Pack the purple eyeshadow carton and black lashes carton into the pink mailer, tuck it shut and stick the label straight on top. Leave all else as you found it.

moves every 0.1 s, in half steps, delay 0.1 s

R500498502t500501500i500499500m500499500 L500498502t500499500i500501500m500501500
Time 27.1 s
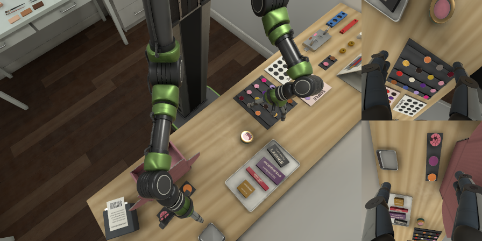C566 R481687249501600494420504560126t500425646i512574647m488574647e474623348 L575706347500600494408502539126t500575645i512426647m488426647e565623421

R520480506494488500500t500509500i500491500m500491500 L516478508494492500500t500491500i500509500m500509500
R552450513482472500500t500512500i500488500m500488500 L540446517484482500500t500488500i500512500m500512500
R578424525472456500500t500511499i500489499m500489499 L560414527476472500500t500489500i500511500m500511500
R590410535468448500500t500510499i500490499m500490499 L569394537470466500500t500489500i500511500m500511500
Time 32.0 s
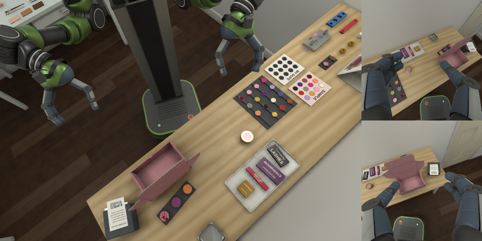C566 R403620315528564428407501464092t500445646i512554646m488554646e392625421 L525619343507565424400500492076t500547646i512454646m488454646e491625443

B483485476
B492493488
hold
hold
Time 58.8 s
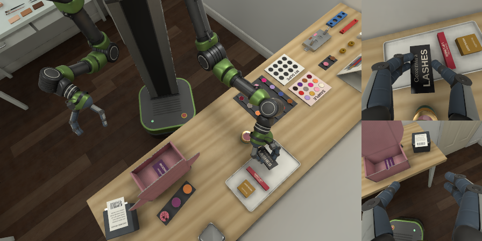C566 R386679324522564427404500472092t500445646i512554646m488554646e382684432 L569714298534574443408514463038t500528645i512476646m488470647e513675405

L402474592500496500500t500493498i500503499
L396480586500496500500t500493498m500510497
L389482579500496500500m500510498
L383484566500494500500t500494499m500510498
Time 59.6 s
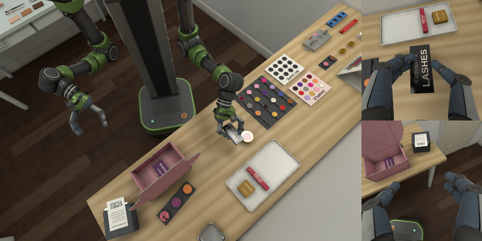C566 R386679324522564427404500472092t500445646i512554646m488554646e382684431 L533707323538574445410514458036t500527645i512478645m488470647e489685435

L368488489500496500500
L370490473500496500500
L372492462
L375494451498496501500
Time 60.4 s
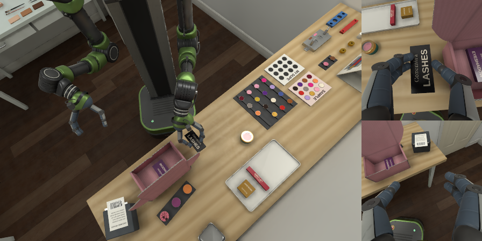C566 R386679324522564427404500472092t500445646i512554646m488554646e382684431 L491704312541574446413514453038t500529646i512476646m488471647e488685433

L392504421t500495499m500507498
L395506419498496501500m500508498
L399508417t500494499i500501500
L410506424498498501500
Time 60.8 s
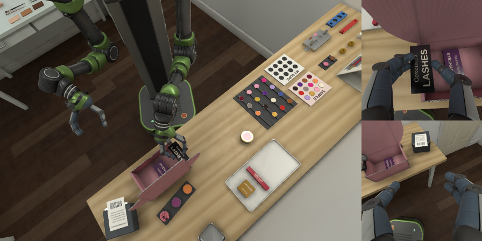C566 R386679324522564427404500472092t500445646i512554646m488554646e382684431 L472705299542574448414514451038t500528646i512476646m488471647e483682418

L429504436m500509498
L445504450500498500500i500501500m500508499
L456504457
L465502467t500497499i500499500m500506499
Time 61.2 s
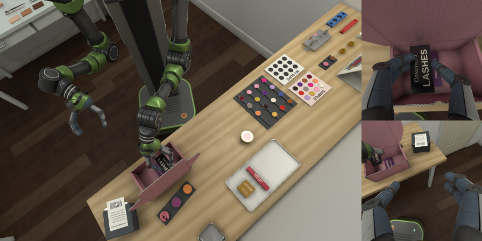C566 R386679324522564427404500472092t500445646i512554646m488554646e382684432 L459706287543574448415514450037t500528646i512477646m488471647e477678406

Li500498500
hold
hold
L501498502
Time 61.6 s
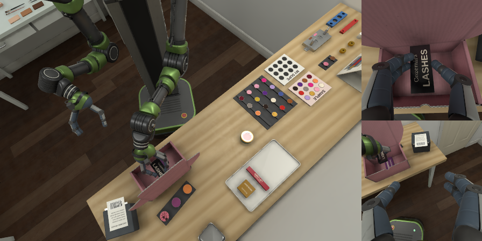C566 R386679324522564427404500472092t500445646i512554646m488554646e382684432 L455707283543574449415514449038t500528645i512476646m488470647e475676401

hold
L501504502m500507498
L504534500
L506564499499500503500
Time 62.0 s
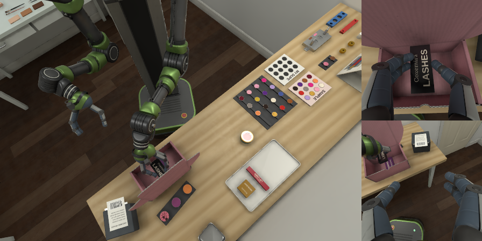C566 R386679324522564427404500472092t500445646i512554646m488554646e382684432 L455707283543574448415514449038t500528645i512476646m488471647e475676401

L508582497
L505576497
L504562500
L503544501
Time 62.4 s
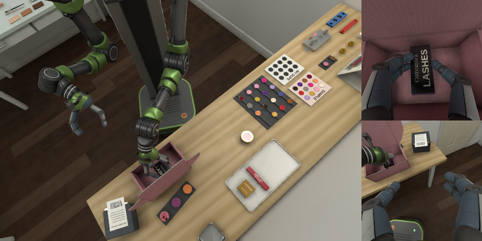C566 R386679324522564427404500472092t500445646i512554646m488554646e382684432 L455720282542575448415513449038t500529645i512476646m488471647e475676401

L501526502
hold
hold
hold
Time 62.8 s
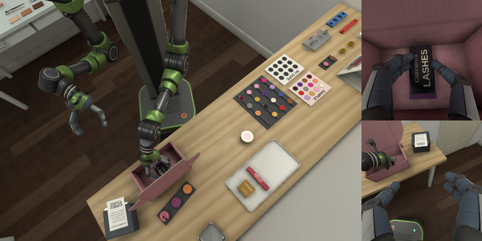C566 R386679324522564427404500472092t500445646i512554646m488554646e382684432 L456724282542575448415513449038t500529645i512476646m488471647e475676401

hold
hold
hold
L504500502
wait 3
R522498475500490500500 L501498502m500505499
R543496447501482502500 L501494502t500499500m500502500
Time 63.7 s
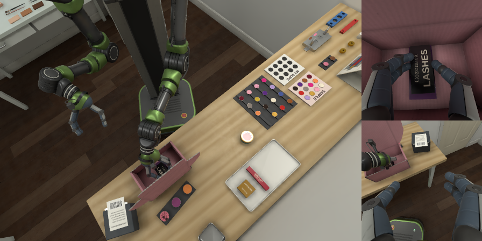C566 R386679324522564427404500472092t500445646i512554646m488554646e382684432 L456724282542575448415513449038t500529645i512476646m488471646e475676401

R560496422501474502500 L501482502t500501500i500499500m500499500
R566496416501472502500 L502466503t500502500i500497500m500498500
R567496415500470500500 L508436516498506501500t500504500i500496500m500497500
R567494418500470500500 L516410533496510500500t500504500i500495500m500496500
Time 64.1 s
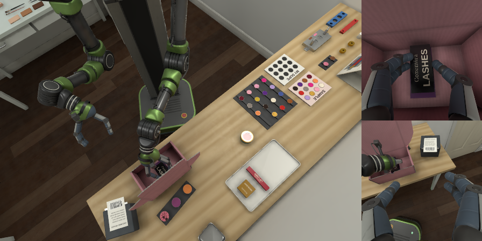C566 R395679312532565431409500458092t500445646i512554646m488554646e378685419 L456721282542575448415513450042t500530646i512474646m488469647e475676402

R567494418500470500500 L534400550494512501500t500511500i500486501m500489500
R567494418501470502500 L550404561492514503500t500518500i500479501m500481500
R567494418501470502500 L567418569493514504500t500520500i500478500m500481500
R566496416501472502500 L580430570495514503500
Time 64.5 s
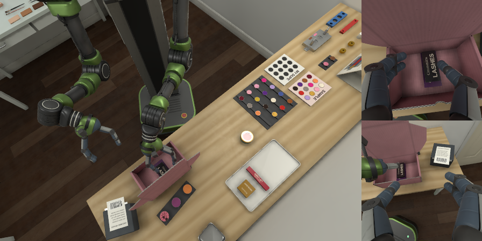C566 R407678298543565438418500443092t500445646i512554646m488554646e376682401 L461706290537573443411510456072t500545646i512458647m488455647e479680409

R566496416501472502500 L588436570495514503500
R566496416501472502500 L593438565494514501500
R566494416501470502500 L595434554494514501500i500498500
R566494416500470500500 L594430538492514503500
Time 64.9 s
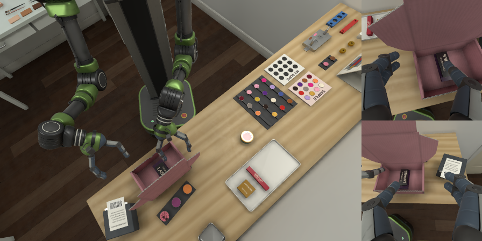C566 R418678283552566446428500430092t500445646i512554646m488554646e377676382 L476695301530572437407507463091t500555646i512447646m488446647e485683421

R566494416498470501500 L582424507493516504500
R565494415499472503500 L566426477492518505500
R565494415499472503500 L539436452493518504500
R565496415501472502500 L514452439492516503500
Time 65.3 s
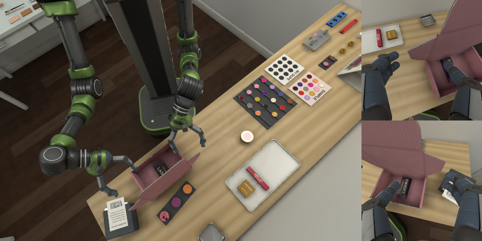C566 R429677269560567456442499419092t500445646i512554646m488554646e381665364 L488683301522570432404503472092t500555646i512446646m488446647e488683422

R563496420501474502500 L496468441494512501500
R559496428501476502500 L489478448496508500500
R545496448501480502500 L489486464497506502500
L493490481
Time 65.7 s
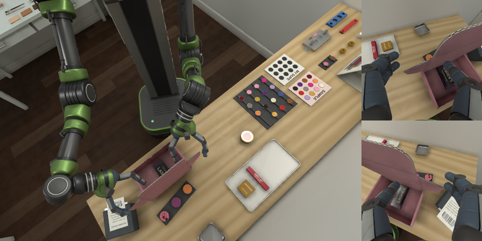C566 R440677255566568466455500411092t500445646i512554646m488554646e386647346 L488678291516568428402501479092t500555646i512446646m488446647e490681412

R509498492
hold
hold
hold
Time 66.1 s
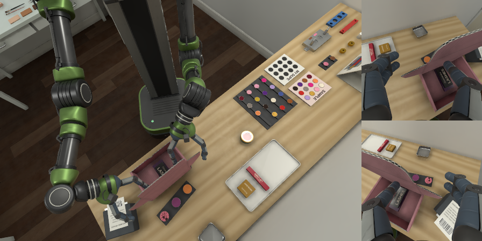C566 R442677253567568469458500409092t500445646i512554646m488554646e388638340 L488677289515567428402500480092t500555646i512446646m488446647e490680409

R504514507t500505500i500494500m500494500 L496514498t500495500i500505500m500504500
R510528508t500512500i500487500m500487500 L494528494503498501500t500488500i500512500m500511500
R514538510t500512500i500487501m500487501 L493538493t500488500i500512500m500511500
R514534510t500512500i500487501m500487501 L493534493t500488500i500512500m500511500
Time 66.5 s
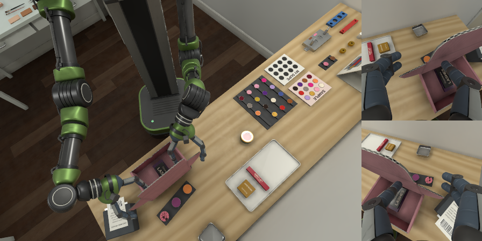C566 R443680253567568469458500409076t500453646i512546646m488546646e388638341 L487680289515568428402500480077t500547646i512454646m488453647e490680410

R510528508t500512500i500488500m500488500 L493530493t500488500i500512500m500512500
R509520506500502500500t500512500i500488500m500488500 L494522494500498500500t500488500i500512500m500512500
R499512506500514500500t500512500i500489500m500489500 L497514502500486500500t500488500i500512500m500512500
R492506505501528502500t500504499i500498499m500497499 L497506511503474501500t500495500i500505500m500499500
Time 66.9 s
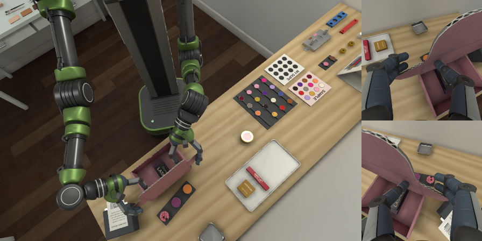C566 R444684254566568469458500409049t500466646i512532647m488533647e389639341 L486685287516568429402500478050t500533646i512468647m488465647e490680410

R485502510502540503500t500508497i500495498m500494498 L497502518504462502500t500495500i500505500
R484502512503546505500t500514495i500492497m500490497 L494502520507454503500t500494498i500503499m500506499
R485500514503552505500t500515496 L491500520504450502500t500486496i500508498m500513498
R487500517505556504500t500516496i500489498m500488498 L488498515504446502500t500482494i500512497m500517497
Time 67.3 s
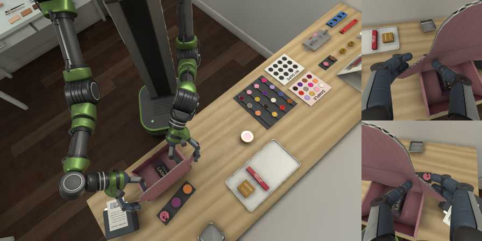C566 R442685255557570457440499420033t500475643i512524644m488525645e388650349 L486685290530571436409501459040t500527645i512474646m488468647e488681412

R491498520504558502500t500511498m500490498 L485498514502442503500t500487496i500509498
R495498522506560501500t500505500i500495500m500492499 L482496509503440505500t500492498i500507499m500509498
R498496523504560500500t500500502i500499501m500495500 L479496508503440505500t500499501i500502500m500505499
R500496523506560501500t500497503i500501502m500496500 L479496504503440505500t500502503i500499501m500503500
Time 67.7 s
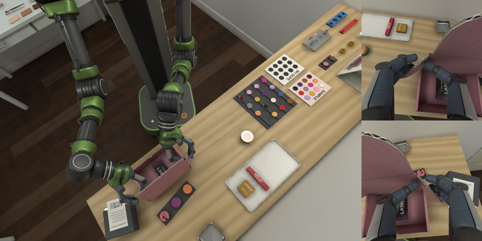C566 R440685257539573443417500444015t500486641i512516644m488520645e389662361 L484685292547573450427501432014t500513641i512484644m488478645e484680410

R504498521506558501500t500496503i500502502m500498500 L480496503502442503500t500504503m500502500
R507498519506554501500t500494503i500502502m500499500 L481498500503446505500t500505503i500497502m500501500
R508500516506552501500t500494502i500502501m500499500 L486498500501450506500t500506502m500501500
R508500514506546501500t500494502i500502501m500499500 L487496499501454506500t500506502i500498501m500501500
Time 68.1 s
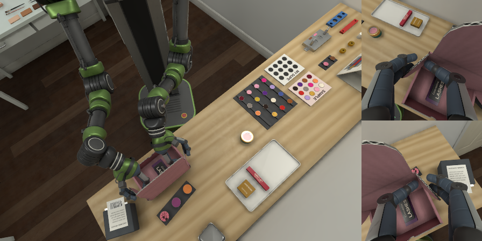C566 R440685260518575436404500473018t500484643i512518646m488521647e392668370 L481685293558575469452501412017t500514643i512482645m488477646e479678403

R506498510503532501500i500502500m500499499 L493496500500466504500t500506502i500498501
Rt500495501m500499499 Lm500501500
R503498505500506500500 L498498501
R502498503t500496501i500501500m500499500 Lt500504501i500499500m500501500
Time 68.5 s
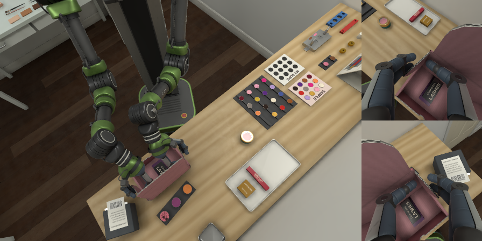C566 R440685261507576435400501491023t500481644i512520646m488522647e394670374 L480685293562576480469500405022t500517644i512480647m488476647e475675398

hold
Lm500501499
R500498507501492502500t500501500i500498500m500495499 L492500503501508502500t500499500i500502499m500504499
R500498519504478502500t500507498i500493498m500491497 L480500506502522503500t500493497i500507497m500509497
R498498527507464503500t500513495i500488496m500486495 L470500509503534505500t500486495i500512496m500514496
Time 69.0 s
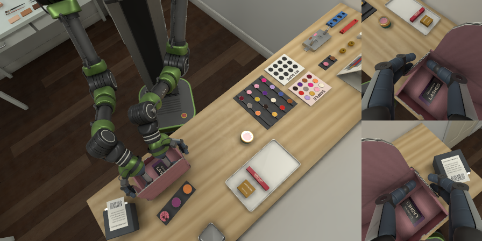C566 R440685261507576435400500490025t500480645i512520646m488523647e394670374 L480685293561576480469500405024t500518644i512480646m488476647e475675397

R499498529506454501500t500513494i500489496m500485495 L470498512502542503500t500487494i500511496m500514495
R498498527502452499500t500511496i500491498m500486496 L474498511499546503500t500490496i500509498m500513496
R498500520499458498500i500492498m500489497 L483500511498542501500t500494498i500508498m500510497
Rt500504500i500492498m500492498 L492500505t500496500i500509498
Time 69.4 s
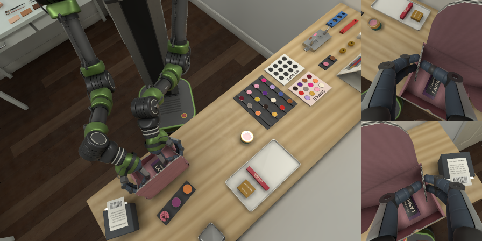C566 R440685265520578440405500468001t500494639i512512644m488512644e392670372 L475685294554578468449500414000t500505639i512488644m488486644e477677402

Rt500505499i500489496m500492498 Lt500496499i500511496
Rt500506498i500487496 L498498501500504500500t500495498i500512496m500506498
Rt500506497i500486495m500492497 Lt500494498i500513496
Rt500507497m500491497
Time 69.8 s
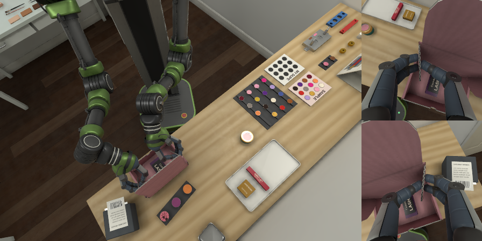C566 R440685266527577442409500458000t500495641i512513645m488510645e390669371 L474685294550578462440500420000t500504640i512487645m488488644e478678405

R501498502500500500500i500486495 L501498502500500500500i500514495m500507498
Lt500493497m500508498
Li500515494
hold
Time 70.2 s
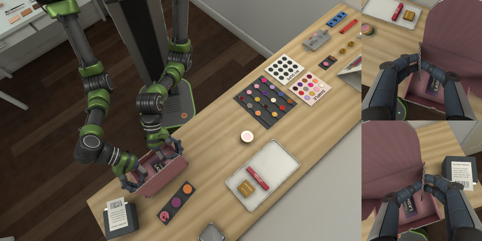C566 R440685266527577442409500458000t500494641i512512646m488509645e390669371 L474685294550577462440500420000t500504641i512488645m488489645e478678405

L498500501t500492496m500508497
R503500505500498500500 L498500501500502500500
R503500508500490500500 L494500501499508498500
R501502513499480498500 L490502504497518499500
R498504515496468498500i500486494m500492497 L488504507496530498500
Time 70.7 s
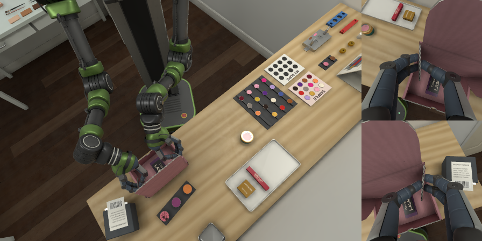C566 R440685266527577442410500457000t500494641i512512646m488509645e390669371 L474685294550577461439500421000t500504641i512488645m488489645e479678406

R495506518496460498500 L489506512496540498500
R491508520493456497500i500484493m500493497 L489508516496544493500i500517493
R488510519491456496500 L488510519494544490500i500519493m500506498
R484516524484460493500t500508496i500482493 L483516522489538486500
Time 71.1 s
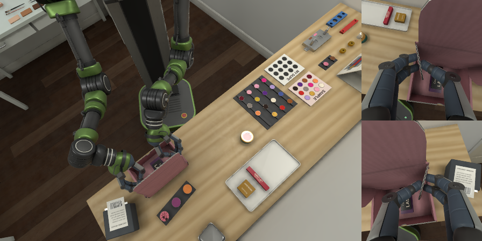C566 R438686268539575446419500441000t500494641i512515646m488509645e388668369 L473686296544575451425500434000t500504641i512485646m488490645e481680411

R482522528479468489500m500494497 L478522525486532481500i500517494
R482530535474476485500i500482493 L473530529482524478500
R482538539473482484500 L470538528480518475500
R485544540472488482500 L470544528477512474500
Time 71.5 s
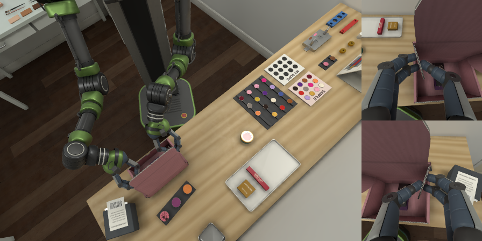C566 R435687271552566446431496428001t500495641i512517646m488509645e384670372 L470688300541566437415504448000t500504641i512483646m488490645e483683421

R486550537472492482500 L471550525477508474500t500493496i500518494m500509496
R488554534472494482500 L474554523475506475500
R488556529471494483500m500494498 L478554521477506474500
R487554525469494481500 L483554522475504475500
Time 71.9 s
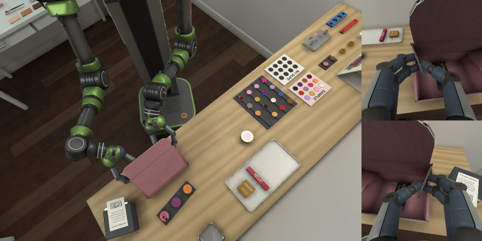C566 R431693277561550438433490426002t500495641i512518646m488509645e381676383 L466694305548550427414510450001t500504641i512481646m488490645e485684432

R485554521471496480500m500495498 L489552524475502475500
R485552517471498480500i500477491 L492552524473502477500
R485550514473498479500 L492550521473502477500i500518495m500507497
R488546510474498481500i500478492 L495546518475502478500
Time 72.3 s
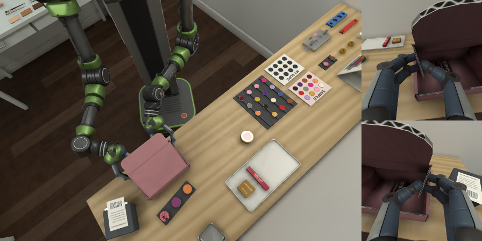C566 R428701279567531432433485428001t500495641i512517646m488508645e379680391 L464701309553531421416514448000t500504641i512483646m488491645e488685439

R491540508478498483500i500480493 L497540514478504481500
R497528507484500489500i500481493 Lt500492496i500514496
R500516504492500495500 L498514504
Ri500483493 L498506501
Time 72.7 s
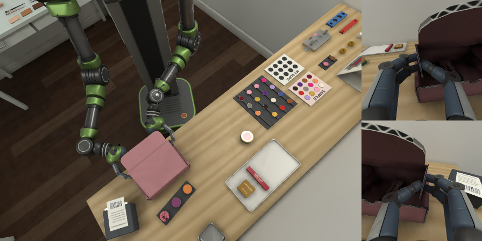C566 R425707280569514429431483430000t500494641i512514645m488508645e378680392 L464707311555514418417517447000t500504641i512485646m488491645e490685441

L498504501500500500500
L500502500500500500500
hold
hold
